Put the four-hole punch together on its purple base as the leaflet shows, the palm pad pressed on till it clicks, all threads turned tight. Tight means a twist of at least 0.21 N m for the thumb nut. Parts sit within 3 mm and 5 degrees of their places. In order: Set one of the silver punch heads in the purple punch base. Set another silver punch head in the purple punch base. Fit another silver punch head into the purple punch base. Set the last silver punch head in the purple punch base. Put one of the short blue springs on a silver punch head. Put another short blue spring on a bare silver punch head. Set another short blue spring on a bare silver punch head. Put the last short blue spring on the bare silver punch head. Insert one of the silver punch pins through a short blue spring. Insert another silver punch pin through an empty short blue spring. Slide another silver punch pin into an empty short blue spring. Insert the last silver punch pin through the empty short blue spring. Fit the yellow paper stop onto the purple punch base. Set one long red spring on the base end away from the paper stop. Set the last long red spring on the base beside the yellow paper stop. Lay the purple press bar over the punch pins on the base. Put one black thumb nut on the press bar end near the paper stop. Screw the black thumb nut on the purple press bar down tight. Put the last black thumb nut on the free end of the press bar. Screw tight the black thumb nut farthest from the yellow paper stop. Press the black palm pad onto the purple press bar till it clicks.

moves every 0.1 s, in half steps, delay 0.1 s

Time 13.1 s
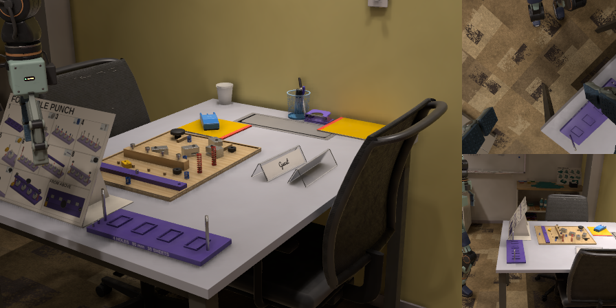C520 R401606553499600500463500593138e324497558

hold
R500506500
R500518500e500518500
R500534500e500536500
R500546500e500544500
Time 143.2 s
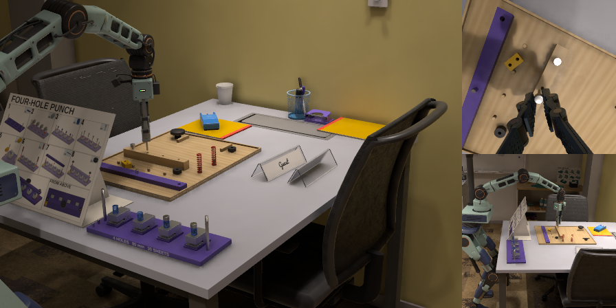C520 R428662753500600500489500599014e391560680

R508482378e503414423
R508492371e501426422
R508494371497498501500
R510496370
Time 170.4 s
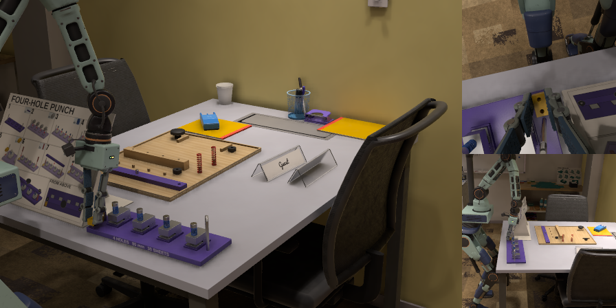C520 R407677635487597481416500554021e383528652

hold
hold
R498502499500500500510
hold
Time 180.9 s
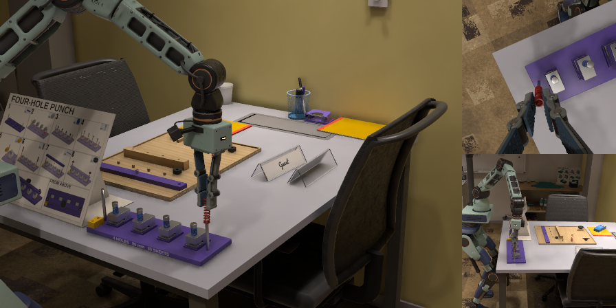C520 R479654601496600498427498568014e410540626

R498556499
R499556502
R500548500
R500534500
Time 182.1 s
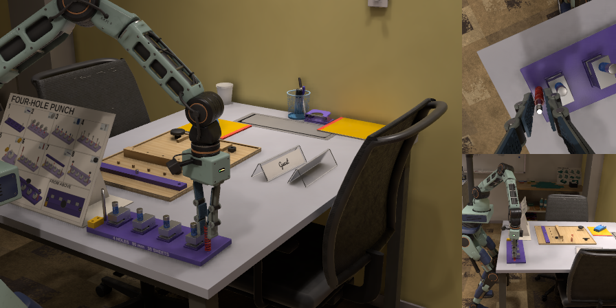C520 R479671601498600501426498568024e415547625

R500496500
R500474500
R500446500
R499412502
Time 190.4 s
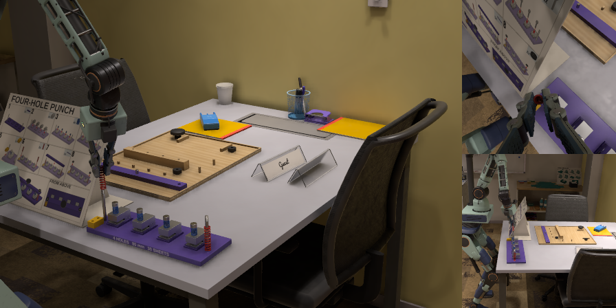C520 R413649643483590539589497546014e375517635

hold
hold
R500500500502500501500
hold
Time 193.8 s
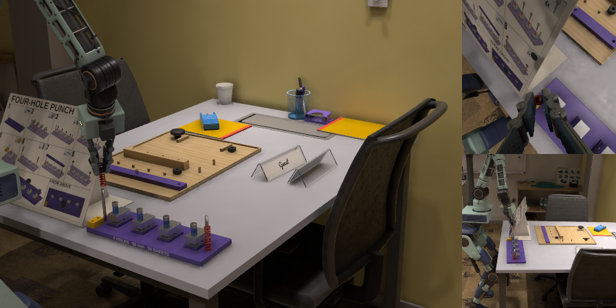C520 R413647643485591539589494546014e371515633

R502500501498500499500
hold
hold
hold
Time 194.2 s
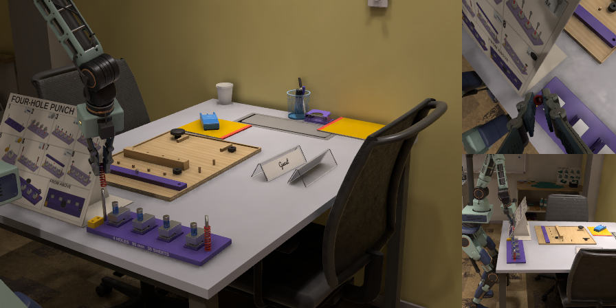C520 R413648643487592537589494546014e370515632

R500502500
hold
R498504499
hold
R500504500
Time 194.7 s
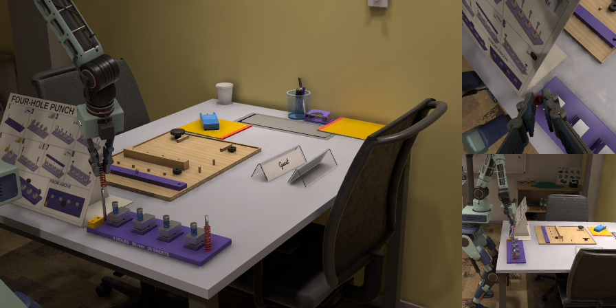C520 R413648643487592537589494546014e370515633

hold
R500502500
R500502500
R500504500
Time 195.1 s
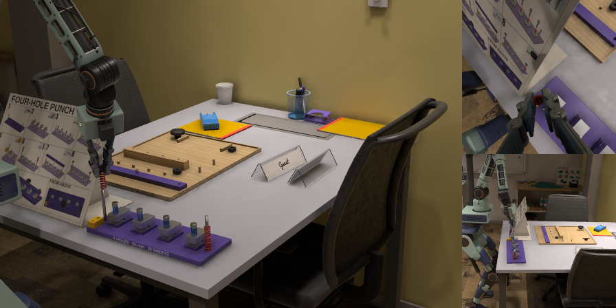C520 R413649643487592537589494546014e371515633

R500504500
R500504500
R500504500
hold
hold
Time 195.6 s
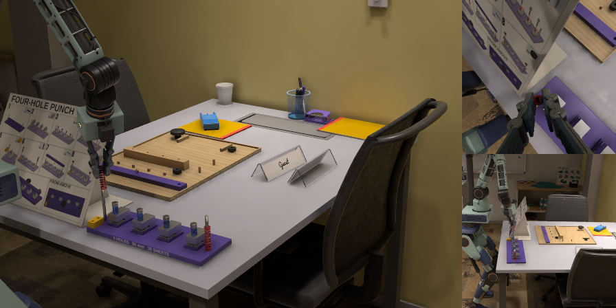C520 R413649643487592537589494546014e372516633

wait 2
R502502501
R501502498
R499504497
R497504498
R497502501
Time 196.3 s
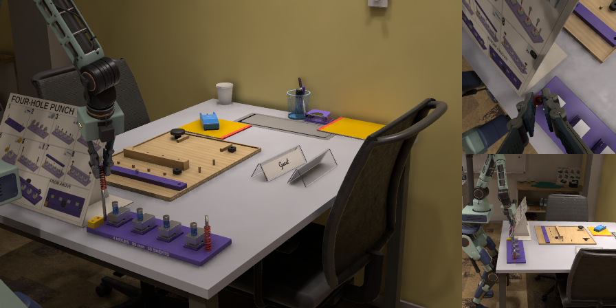C520 R413649643487592537588494546014e372516633

R496502502
R498504503
R498504503
R499504504
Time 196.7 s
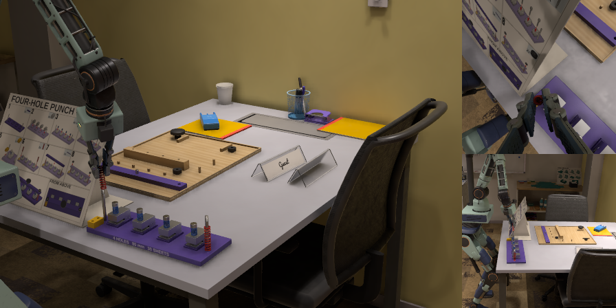C520 R413649643487592537589494546014e371515633

R502502504
R503502502
R503504499
R504504498
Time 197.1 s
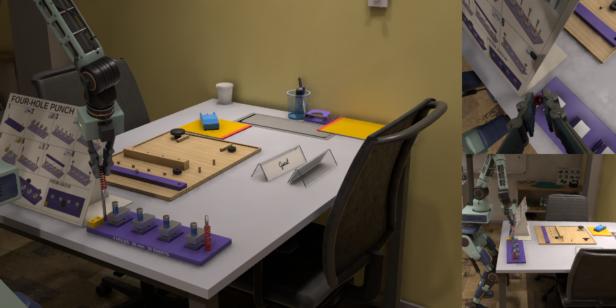C520 R413649643486592537589495546014e372516634

R503502495498500499500
R504502493
R501504496
R498504496
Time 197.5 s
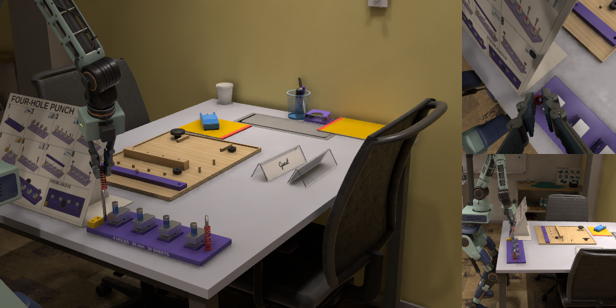C520 R413649643487592537588494546014e372516634

hold
R494502498
R493504500
R492504502
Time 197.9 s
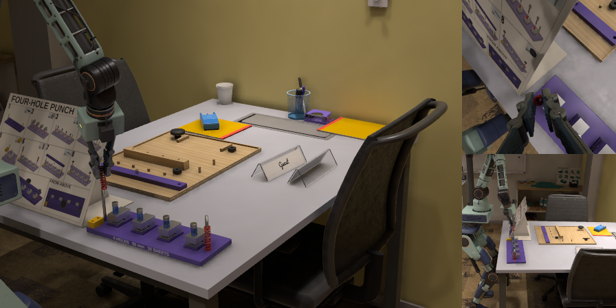C520 R413649642487592537588494546014e371515633

R493502503
R495502504
R499502504
R500502500
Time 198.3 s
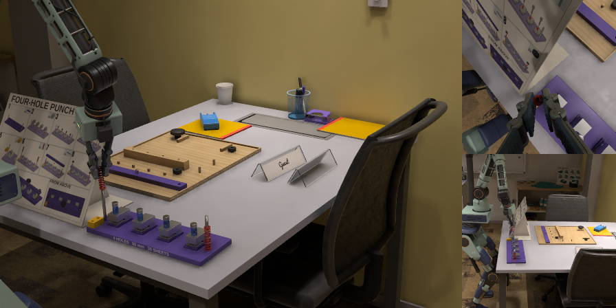C520 R412650643487592537588494546014e371515633

R500502500
R500504500
hold
R500504500
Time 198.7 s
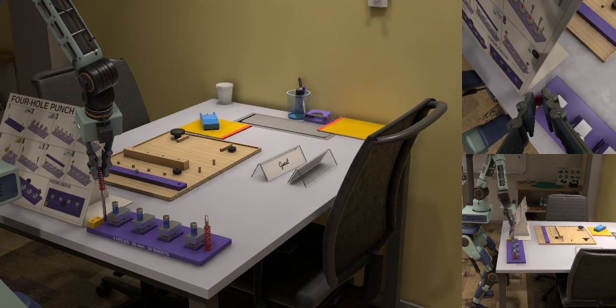C520 R412650643487592537588494546014e372516633

hold
R500504500
hold
R500504500
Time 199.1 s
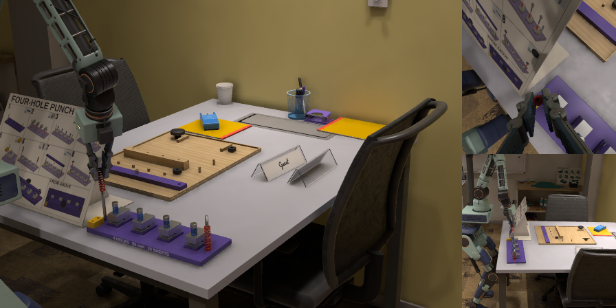C520 R412651643487592537588494546014e372516634

hold
R500504500
hold
R500504500
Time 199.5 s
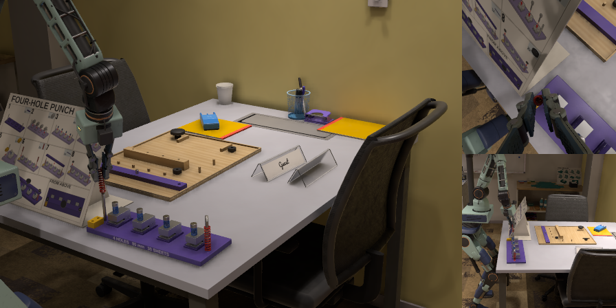C520 R412652643487592537588494546014e373516634

hold
R500504500
hold
R500504500
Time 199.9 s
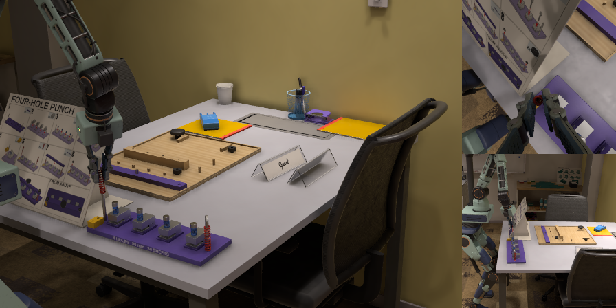C520 R412652643487592537588494546014e374517635

hold
R500504500
hold
R500504500
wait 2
R500504500500500500500
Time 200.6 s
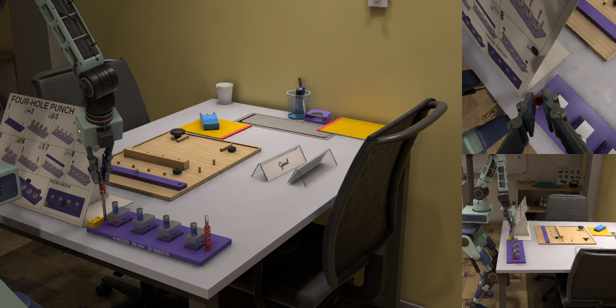C520 R412653643487592537589494546014e374517635

hold
hold
R500500500
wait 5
R500504500
R500510500
R500512500
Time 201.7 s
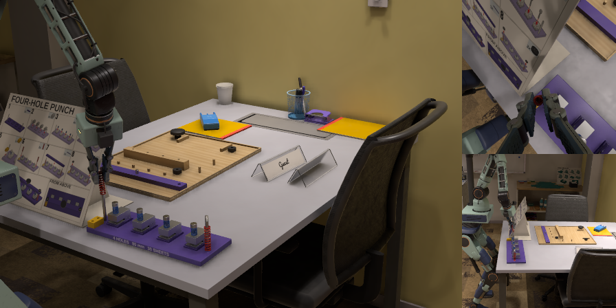C520 R412653643487592537589494546014e375517635

R500512500
R500510500
R500512500
R500512500
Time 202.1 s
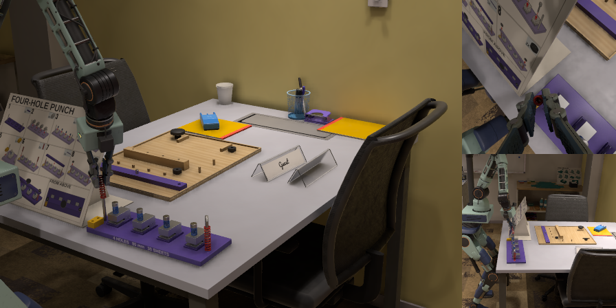C520 R412656643487592537588494546014e377518636

R500512500
R500512500
R498512499
R498514499
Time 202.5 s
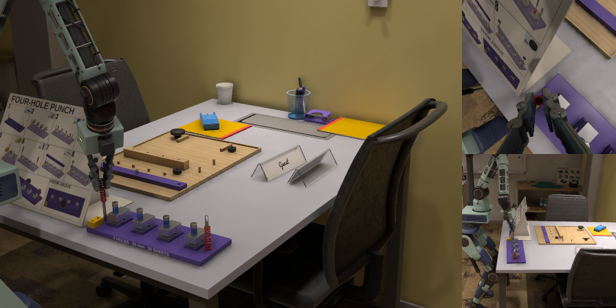C520 R412658643487592537589494546014e379520637

R498512499
R498512499
R497514501
R497514501
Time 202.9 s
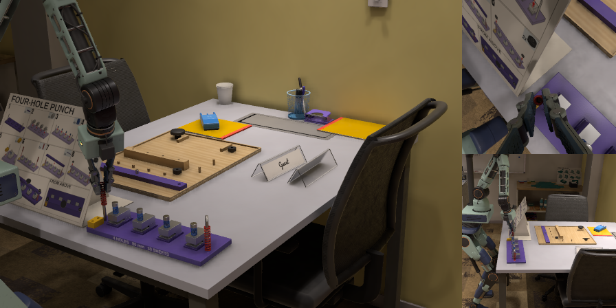C520 R413661643487592537589494546014e382521638

R498512499
R497512498
R497514498
R496514499
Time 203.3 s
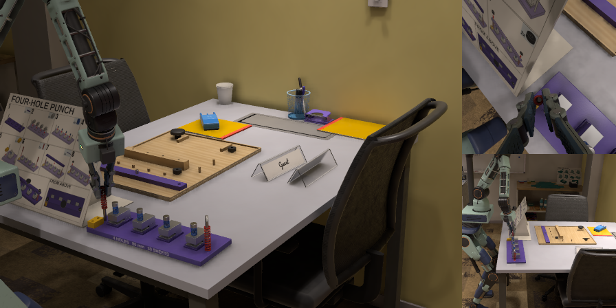C520 R413663643487592537589494546014e384523639

R496514499
R496512499
R497512498
R497514498
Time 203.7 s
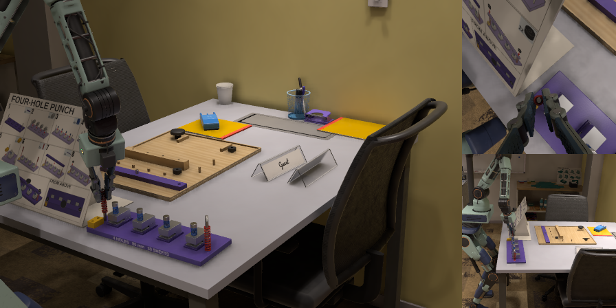C520 R413666643487592537589494546014e386524640

R497514498
R496514499
R496514499
R496514499
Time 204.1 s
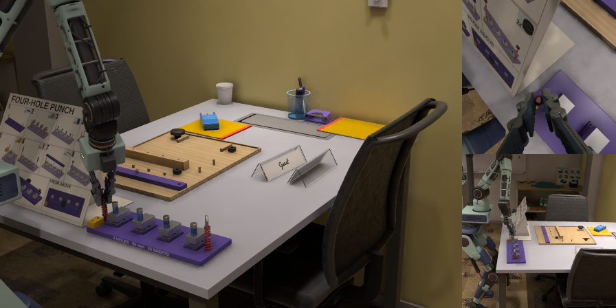C520 R413668643487592537589494546014e389526640

R497512498
R497508498
hold
hold
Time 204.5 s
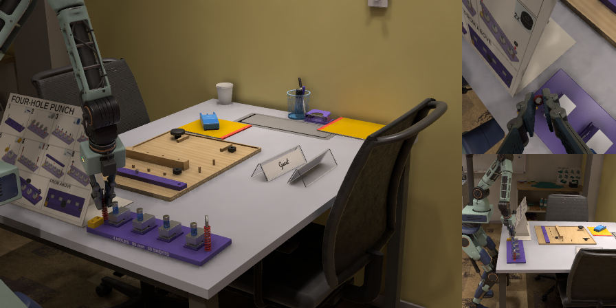C520 R413671643487592537589494546014e391527641

R500500500
hold
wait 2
R500500500500500500530
hold
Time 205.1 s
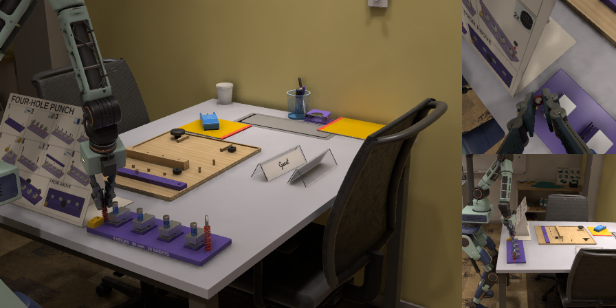C520 R413671643487592537589494546014e391528641

hold
hold
hold
hold
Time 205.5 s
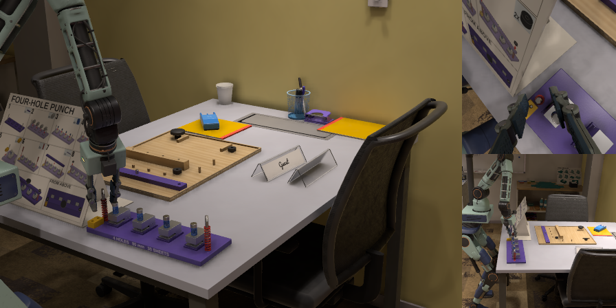C520 R413671643487592537589495546044e391528641

hold
R498484499
R497460498
R498428499
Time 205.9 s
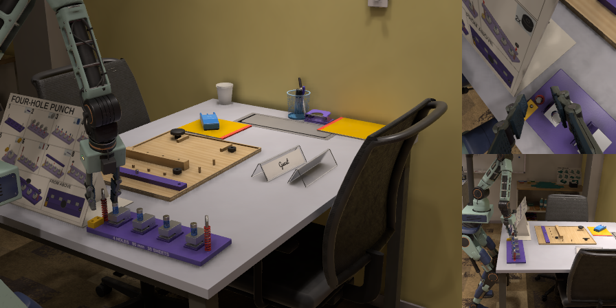C520 R413668643487592537589494546044e390527640

R499402502
R502384501
R502376501
R502372501
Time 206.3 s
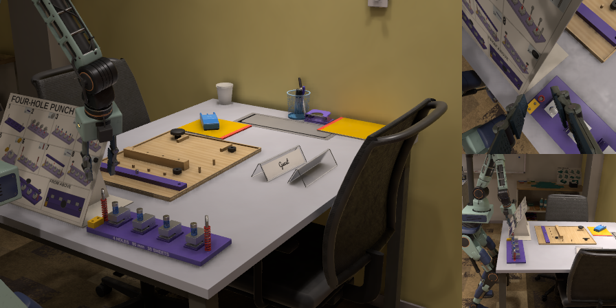C520 R412646643487592537589494546044e371515632

R502374501502500501500
R504378512500498500500
R505384532497494498500
R511412567492488494500
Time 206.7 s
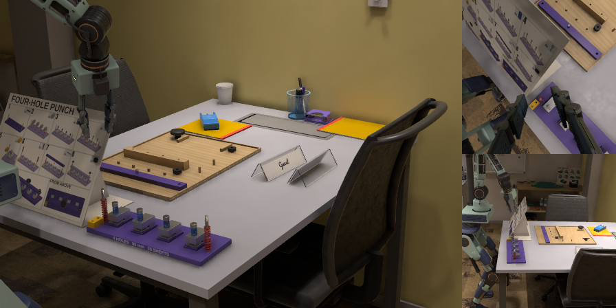C520 R413619644488592536588493547044e349509613

R515450601489482491500
R518482625486480488500
R518500629486478488500
R517510626486478488500
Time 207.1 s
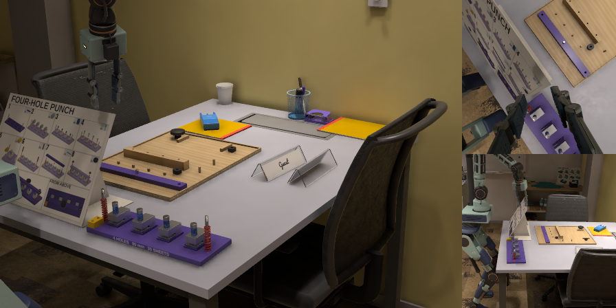C520 R416610666490596525581493559044e348509614

R517514626486478488500
R516514628487478491500
R517514626487478491500
R519522623487478491500
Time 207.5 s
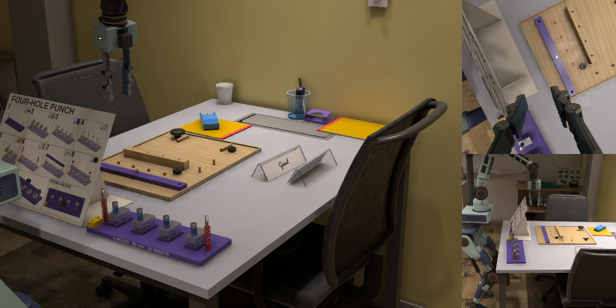C520 R420612693494599512569495572044e356512634

R517534619487480491500
R512560601488482492500
R510590576492486494500
R506612545497492498500
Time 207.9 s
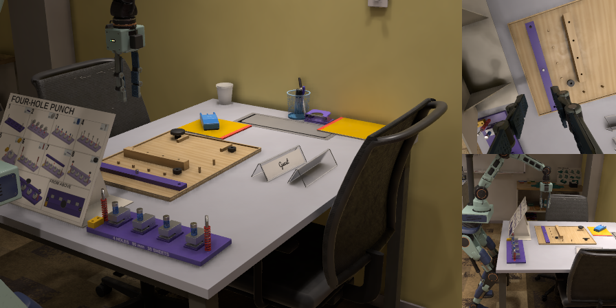C520 R423622716498600500558501582044e363522657

R503622517
R502624501
R501628498
R501620498
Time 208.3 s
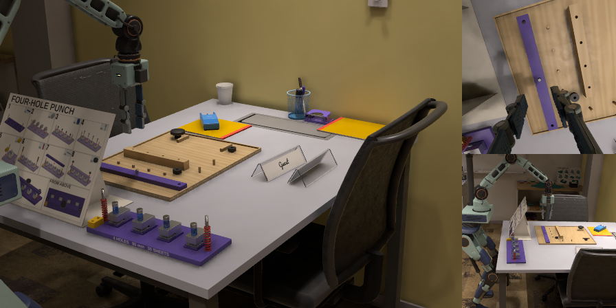C520 R424649720499600499556502583044e368532670

R499608497
R499580497
R500552500
R502526501
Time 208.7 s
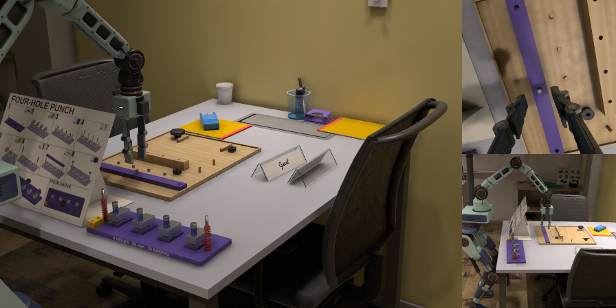C520 R423669720499600499556501583044e373542677

hold
hold
R499514497
R499528497
